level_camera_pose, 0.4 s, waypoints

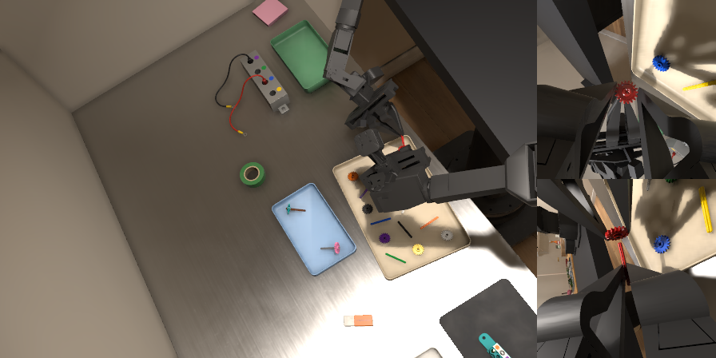R 48 1114 597, 66 56 -50, -69 72 -10, 3. L 51 1107 544, 26 58 77, -86 51 -9, 25. Camera 1188, -21 89 41, 97 23 0
R512778399566556450431572490003 L513777386526558577414551491025

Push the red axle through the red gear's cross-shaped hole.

R512778398566556450431572490000 L513777386527558577414551491015
